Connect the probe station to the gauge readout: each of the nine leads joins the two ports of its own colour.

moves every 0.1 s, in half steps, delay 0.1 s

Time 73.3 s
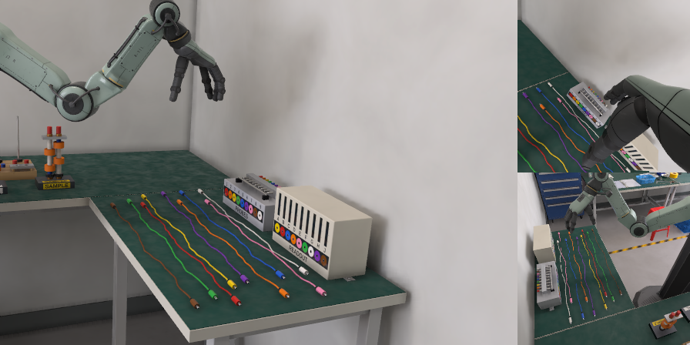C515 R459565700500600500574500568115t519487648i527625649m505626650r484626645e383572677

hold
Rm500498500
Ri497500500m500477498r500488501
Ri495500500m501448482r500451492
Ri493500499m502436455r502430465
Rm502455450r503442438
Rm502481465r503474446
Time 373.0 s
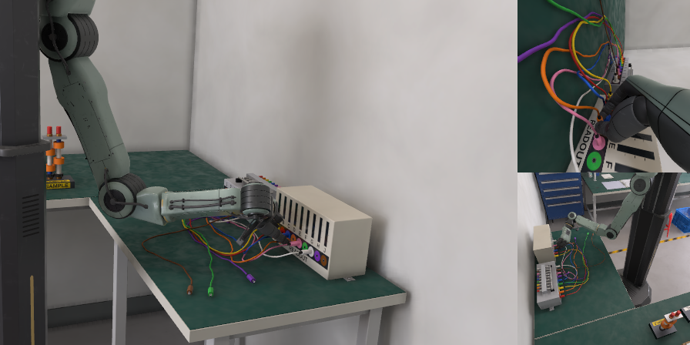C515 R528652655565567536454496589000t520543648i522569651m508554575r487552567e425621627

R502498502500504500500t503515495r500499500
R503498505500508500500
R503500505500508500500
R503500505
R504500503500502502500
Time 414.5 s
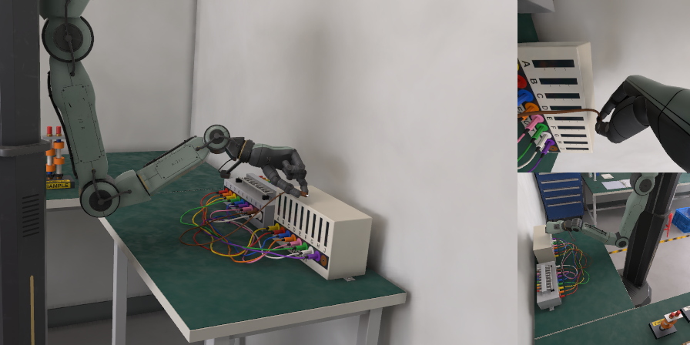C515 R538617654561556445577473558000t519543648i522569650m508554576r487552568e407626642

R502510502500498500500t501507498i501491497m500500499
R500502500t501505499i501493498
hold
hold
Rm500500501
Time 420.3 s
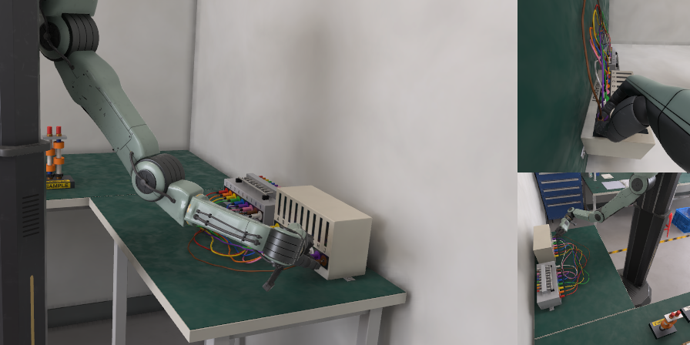C515 R547652621569555547457479588000t521543648i521569650m508555575r486553566e450600605

R507500505
R506500503
R506500503t500517493i503482493m500499501r500499501
Rt501521492i504479492
Rt501524491i505476490
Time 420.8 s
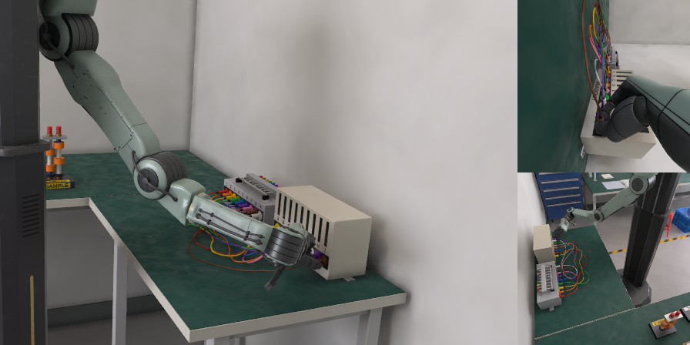C515 R548652622569555547457479588000t521543648i521569650m508555575r486552567e451599605

Rt502527489i505473488
Rt502530487i501468485
Rt505530487i498469484
hold
Rt510530487i505469485
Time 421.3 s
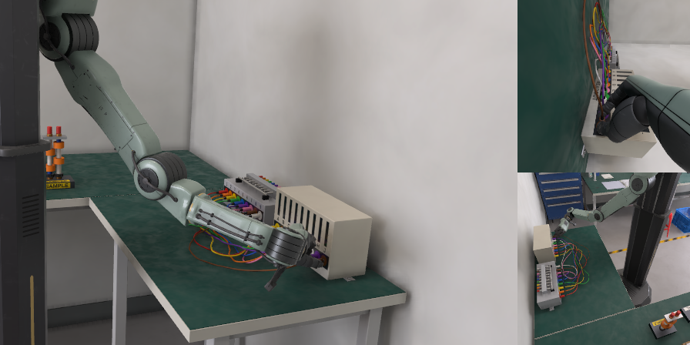C515 R548653622569555547457479588000t515545647i523568650m508554576r486552567e451600605

R506496503
R510496504
R513498506
R515498507
R515498505
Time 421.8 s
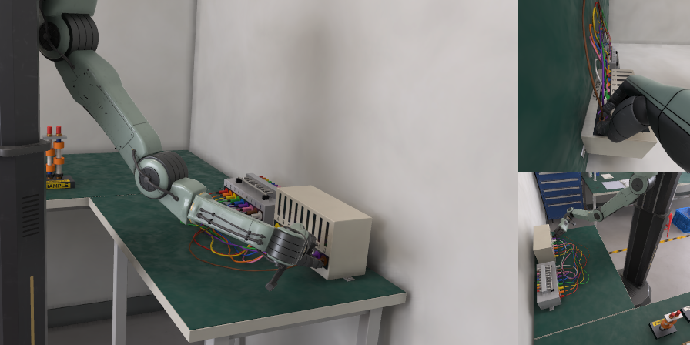C515 R549653622568556547457479588000t517544648i522568650m508554576r486552567e452599604

R515498505
R517498505
R521498506
R525498506t505530487i506468484
R527498507
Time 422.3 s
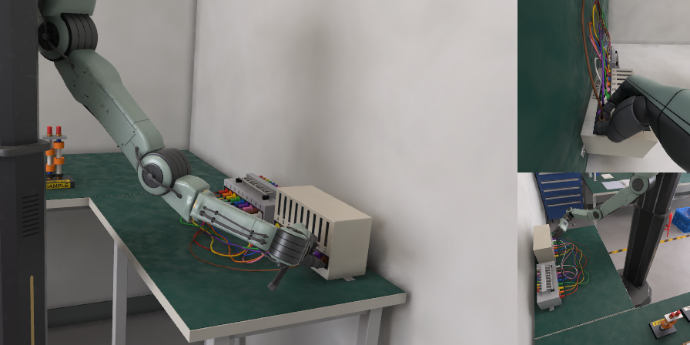C515 R550653623568556548456479587000t518545648i522569650m508554576r486552567e454596604

R529498507
hold
hold
R519498507
R509498506
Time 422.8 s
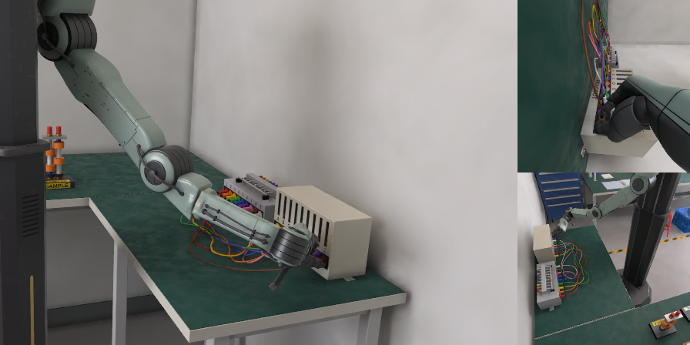C515 R550653622568556548456478587000t519546647i523570650m508554576r486552567e456595603

R501500504
R497500504
R495498503
hold
hold
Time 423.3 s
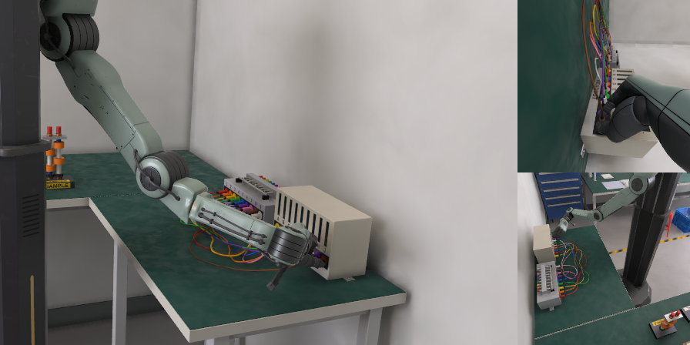C515 R549653623569555547457479588000t517545648i522569650m508554576r486552567e452599605

Rt506527489i505471487
R497494504t503513496i502486495
R496490501t500499500i501500500
R490486498i501501500
R479476490i500501500
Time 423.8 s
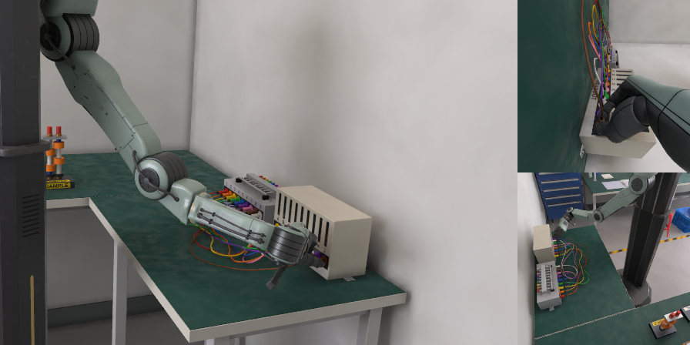C515 R549652623569555547457479588001t518542648i523570650m508554576r486552567e451600605

R468466484t500501499
R463458481498502500500t500498500i499503500m500500502r500499502
R461456481496504497500t501495501i499505500r500498506
R459454481496504497500i499505500m500499508r500497508
R456450482494506497500t502497501i499503500m500499505r500498508
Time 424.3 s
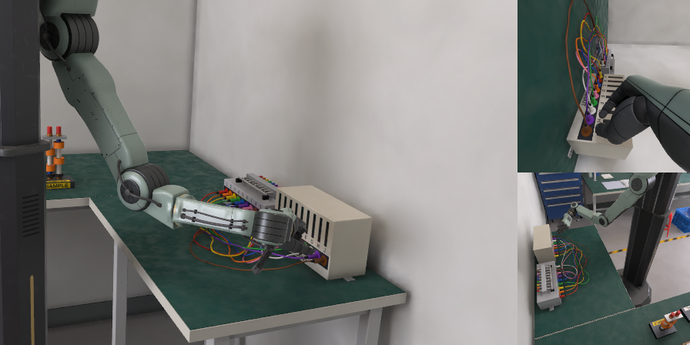C515 R540641618570556544458482589005t518540648i522573650m508554578r486550571e441608607

R457446480491508494500t501498500m500499508r500499506
R455444480491508494500m500500506
R453438480490510496500m500500506r500500502
R449434477489510496500
R453438478489510496500
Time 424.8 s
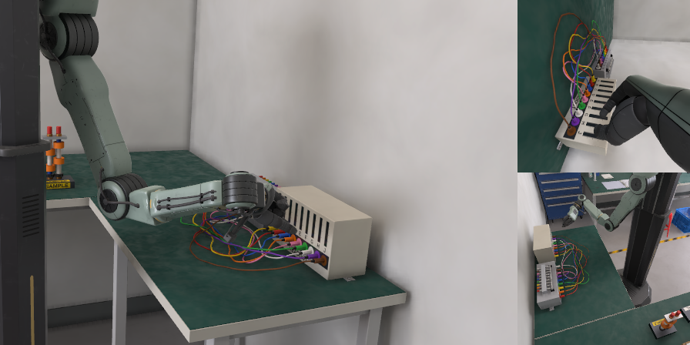C515 R527625612576557532466492594008t519537648i521575650m508552589r486548579e429616609

R459448481490508496500
R470462487494506497500
R481474491496504497500
R491484494
R496494497498500500500
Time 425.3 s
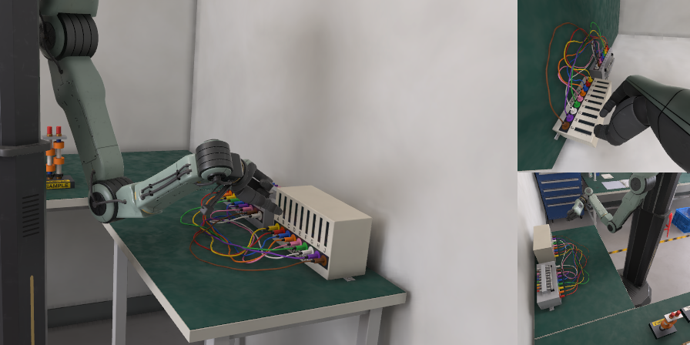C515 R518614607579556523472500596008t519537648i521575650m508552589r486548579e423618610

hold
hold
hold
hold
hold
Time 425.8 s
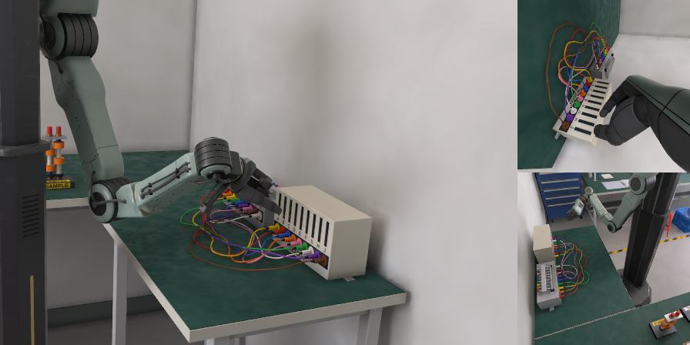C515 R518613607579556523472500596008t519537648i521575650m508552589r486548579e423618610

hold
hold
hold
hold
hold
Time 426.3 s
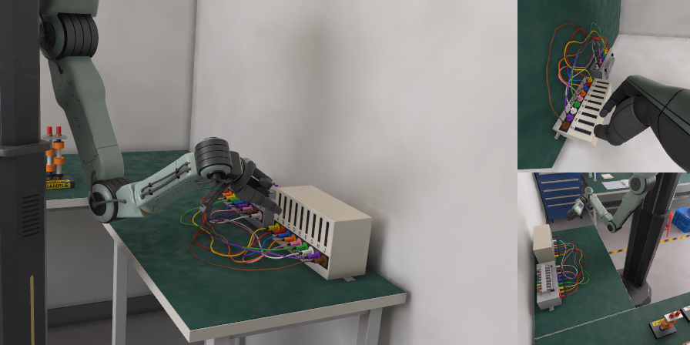C515 R518613607579556523472500596008t519537648i521575650m508552589r486548579e423618610

done
